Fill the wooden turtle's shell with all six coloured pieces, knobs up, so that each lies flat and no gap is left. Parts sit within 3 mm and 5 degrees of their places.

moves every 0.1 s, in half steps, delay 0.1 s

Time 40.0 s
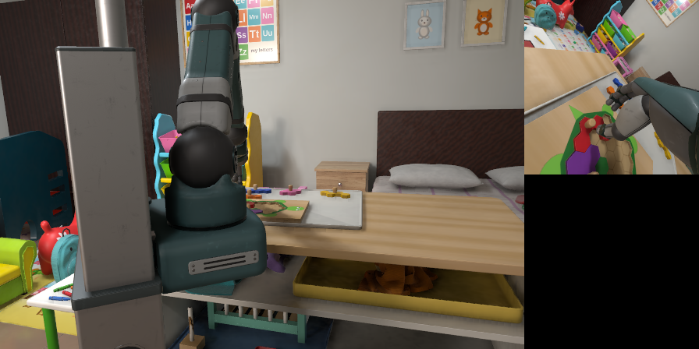C511 R480575570505599510500490600047t515516625i524579626m507577625e477461476

R556500585505512503500
R559500588505512503500
R559500588504510501500
R559498588504510501500
R559498588505510503500
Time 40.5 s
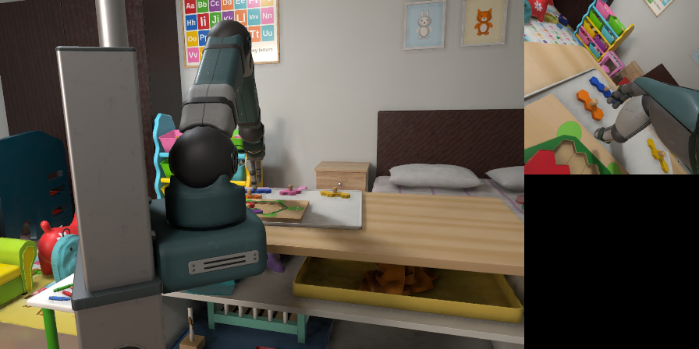C511 R494575594504599512510488599055t515512624i524582626m507582625e483472488

R559500588507510502500
R559500588507510502500
R559500586507508502500
R555500581506508500500
R548502571504506501500
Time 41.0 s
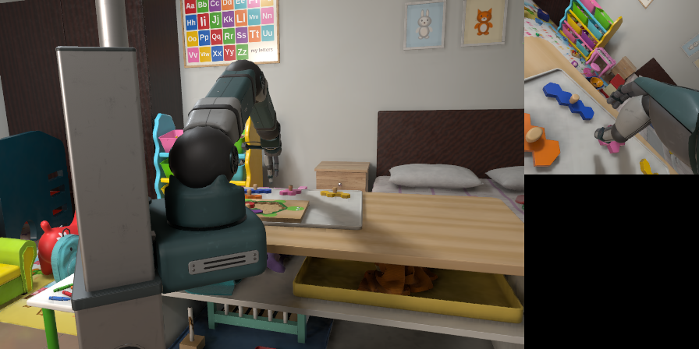C511 R508575616503599515518485597055t515512624i524582626m507582625e489493500

R532506549504504501500
R519510526
hold
R503502501
hold
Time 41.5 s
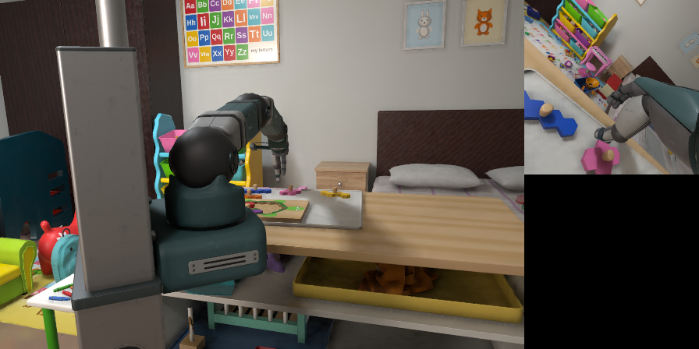C511 R516576627504598517522483596055t515512624i524582626m507582625e492512505

hold
hold
R509510503504502499500
R519522507506502498500
R514538506
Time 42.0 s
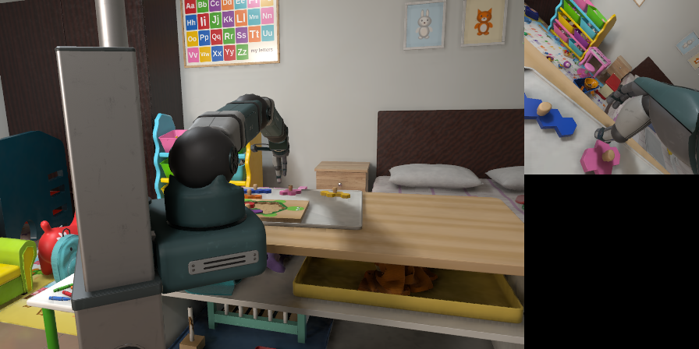C511 R517578628504598519522481596055t515512624i524582626m507582625e493513505

R506544498502500499500
R504532486502502499500
R508516472
R511502463500502500500
R516500459500504500500
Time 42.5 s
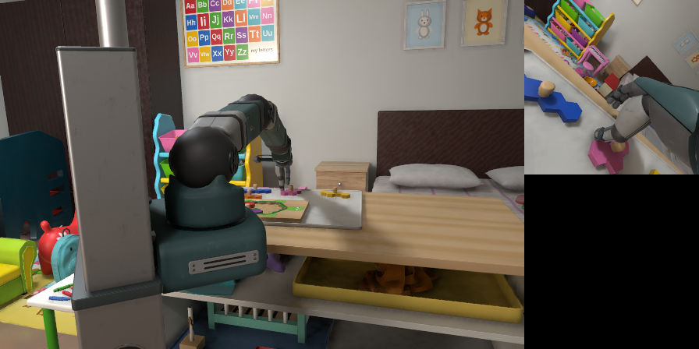C511 R519586625505598520523479595055t515512624i524582626m507582625e494513505

R523500459500504500500
R525500461500504500500
R525498467500504500500
R523498474498504501500
R516500484
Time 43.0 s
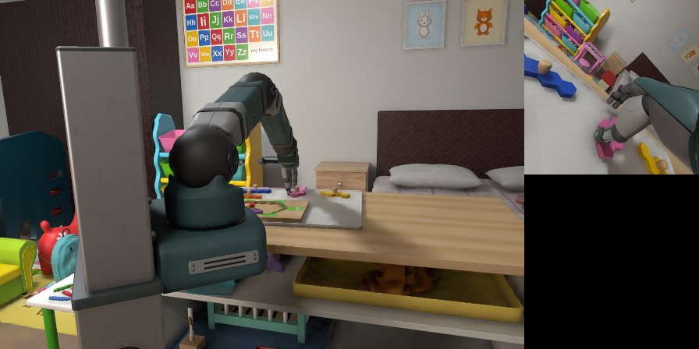C511 R525586615506598521527479594055t515512624i524582626m507582625e496500501

hold
R502500499500500500500
hold
R499500498
hold
hold
